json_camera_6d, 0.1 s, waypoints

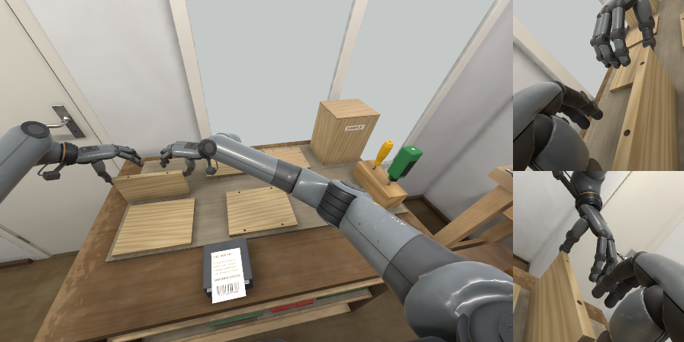R -278 -11 654, -52 56 65, -84 -48 -25, 59, tips 17 10 123, 27 85 125, 6 85 125, -16 85 121. L -452 1 647, 17 59 79, -69 64 -32, 83, tips 18 2 124, 28 -97 125, 6 -98 124, -17 -97 121. Base. Head -8 43. Camera 576, 0 -73 -68
{"right": {"position": [-0.278, -0.011, 0.654], "rotation": [-0.172, 0.675, -0.717, -0.839, -0.482, -0.251], "gripper": 0.059, "thumb": [0.017, 0.010, 0.123], "index": [0.027, 0.085, 0.125], "middle": [0.006, 0.085, 0.125], "ring": [-0.016, 0.085, 0.121]}, "left": {"position": [-0.452, 0.001, 0.647], "rotation": [0.700, 0.491, -0.518, -0.692, 0.645, -0.324], "gripper": 0.083, "thumb": [0.018, 0.002, 0.124], "index": [0.028, -0.097, 0.125], "middle": [0.006, -0.098, 0.124], "ring": [-0.017, -0.097, 0.121]}, "base": [0.000, 0.000, 0.000], "head": [-0.137, 0.749]}

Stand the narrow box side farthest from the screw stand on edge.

{"right": {"position": [-0.275, -0.012, 0.654], "rotation": [-0.175, 0.667, -0.724, -0.836, -0.489, -0.249], "gripper": 0.044, "thumb": [0.020, 0.015, 0.124], "index": [0.027, 0.085, 0.125], "middle": [0.006, 0.085, 0.125], "ring": [-0.016, 0.085, 0.121]}, "left": {"position": [-0.454, 0.000, 0.648], "rotation": [0.702, 0.485, -0.521, -0.688, 0.653, -0.318], "gripper": 0.071, "thumb": [0.023, -0.010, 0.125], "index": [0.028, -0.097, 0.124], "middle": [0.006, -0.099, 0.124], "ring": [-0.018, -0.097, 0.121]}, "base": [0.000, 0.000, 0.000], "head": [-0.137, 0.744]}
